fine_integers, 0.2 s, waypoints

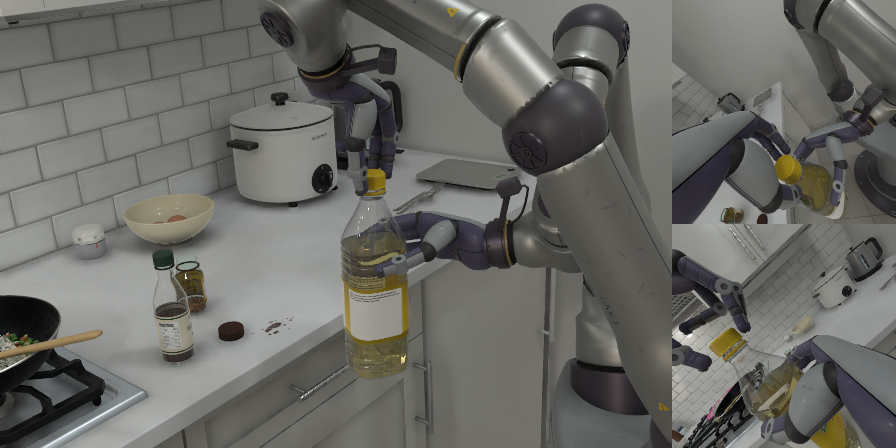R 383 3 1103, 89 40 -21, 41 -91 0, 70, tips 17 7 137, 26 93 138, 6 94 138, -16 95 134. L 381 7 1215, -1 0 -100, 29 96 0, 45, tips 17 -21 137, 25 -83 138, 5 -82 138, -11 -30 88. Camera 286 935 1505, 14 -92 -35, -99 -13 -7
38254,318,110307,-22040,-4803,-17851,7023,1666,702,13692,2631,9311,13805,550,9439,13756,-1569,9452,13398,38101,666,121532,-4633,-30953,39,4545,1653,-2050,13691,2532,-8250,13755,550,-8240,13777,-1086,-3019,8773

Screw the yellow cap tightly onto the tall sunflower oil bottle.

38220,322,110454,-22035,-4801,-17855,5539,2199,4213,13188,2531,7409,13609,550,8242,13560,-1769,8953,13398,38110,523,121632,-1371,-31271,58,4584,1653,-2098,13626,2498,-8289,13749,550,-8247,13757,-1085,-3025,8794
